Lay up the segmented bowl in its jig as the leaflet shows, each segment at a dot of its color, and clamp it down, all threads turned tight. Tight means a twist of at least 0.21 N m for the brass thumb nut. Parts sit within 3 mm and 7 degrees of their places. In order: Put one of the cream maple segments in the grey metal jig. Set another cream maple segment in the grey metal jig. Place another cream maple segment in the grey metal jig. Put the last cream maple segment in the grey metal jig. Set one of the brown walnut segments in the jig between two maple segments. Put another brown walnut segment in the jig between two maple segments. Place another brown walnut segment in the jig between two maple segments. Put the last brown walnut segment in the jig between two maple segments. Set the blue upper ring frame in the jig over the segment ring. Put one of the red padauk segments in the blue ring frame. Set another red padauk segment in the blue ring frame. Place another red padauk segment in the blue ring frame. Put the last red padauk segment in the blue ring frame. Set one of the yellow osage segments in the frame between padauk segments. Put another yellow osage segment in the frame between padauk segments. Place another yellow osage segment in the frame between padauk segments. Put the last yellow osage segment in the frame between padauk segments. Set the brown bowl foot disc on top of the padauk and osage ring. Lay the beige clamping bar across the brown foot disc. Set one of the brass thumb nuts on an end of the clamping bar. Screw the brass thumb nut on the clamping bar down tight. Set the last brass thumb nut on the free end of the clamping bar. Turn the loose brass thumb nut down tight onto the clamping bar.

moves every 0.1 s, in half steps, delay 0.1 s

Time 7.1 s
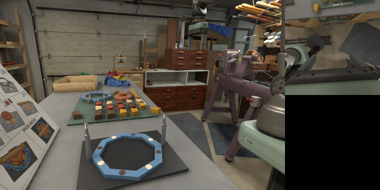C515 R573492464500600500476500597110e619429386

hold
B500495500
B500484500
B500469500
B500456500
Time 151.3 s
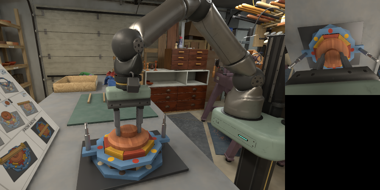C515 R491551346499600500404499471048e549455404

hold
hold
R500498500
R500486500
R500472504500500500478
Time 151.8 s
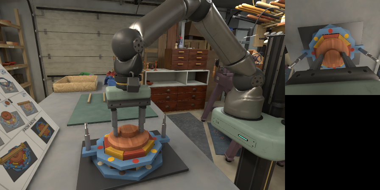C515 R491551346499600500404499471062e549455404

R500466522
R499470549
R498480579
R496486604
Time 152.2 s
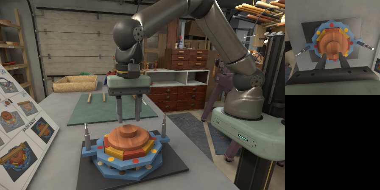C515 R491544353499600500404499471040e553451407

R495490615
R496496617502502499500
R496500617e527486556
R497502619
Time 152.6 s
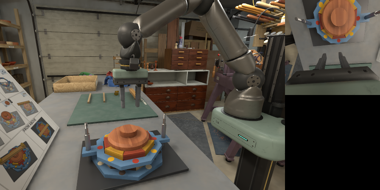C515 R490543378499600500404499472040e560446419

R497504619
R498504616500502500500
R496506617
R497508619
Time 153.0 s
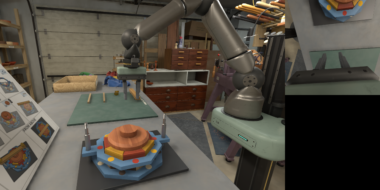C515 R489543405499600500404499472040e565444430

R496508617
R497508619
R497510619500502500500
R496510617
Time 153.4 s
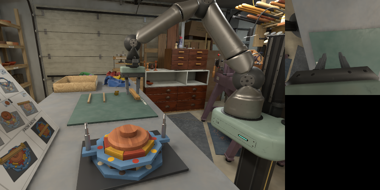C515 R489545428500600500404500472040e569444440

R495508615
R496510617e501522553
R496512617e502526555
R496514617500502500500
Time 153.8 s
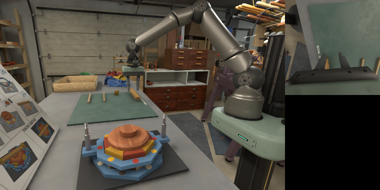C515 R488547458500600500404500473040e569448450

R496514617
R496514617
R497516610
R497516597
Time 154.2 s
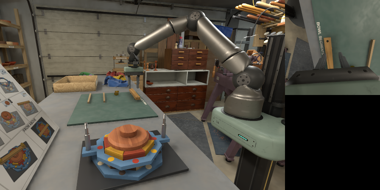C515 R487550484500600500403500474040e568456462

R497518572503502501500
R497518546
R499510521
R501504506500500500500
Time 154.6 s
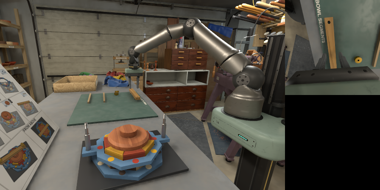C515 R487554497500600500403500475040e567463469

hold
hold
R499510498
R500522500
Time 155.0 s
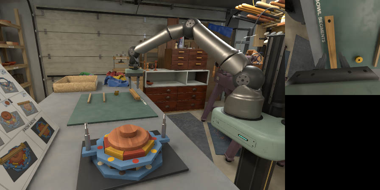C515 R487555498500600500403500475040e567463469

R501532502
R501536502
R500532500
R500522500
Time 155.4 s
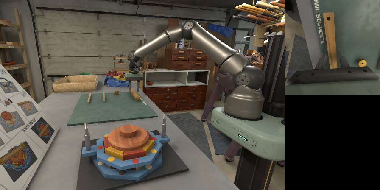C515 R487562498500600500403500475040e565466470

R500512500
R500506500
hold
hold
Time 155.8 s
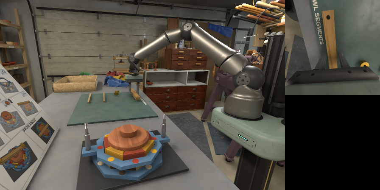C515 R487564498500600500403500475040e565467471

R500500500500500500476
hold
hold
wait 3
R499486498
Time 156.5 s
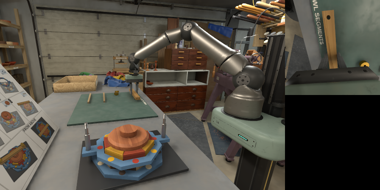C515 R487564498500600500403500475027e565467471

R501472493500502500500
R501466471500508500500
R502466444500516500500
R502468415499524498500
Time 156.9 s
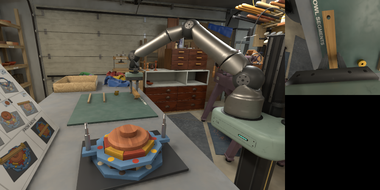C515 R487559495499600500403500477027e566464468

R503470394499530498500
R503472386500532500500e509456445
R505474385500532500500
R505474385500534500500
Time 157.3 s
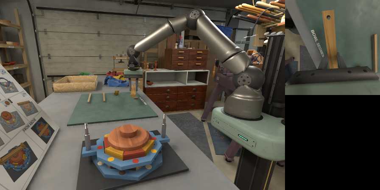C515 R487553473500600501400500499027e567454457

R502474384500534500500
R502476384497532499500
R503476386497532499500
R503476386500534500500
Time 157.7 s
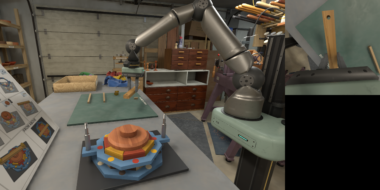C515 R488548451500600501402499521027e568446443

R504476383500534500500
R502478384500534500500
R502478384500534500500
R502478384500532500500
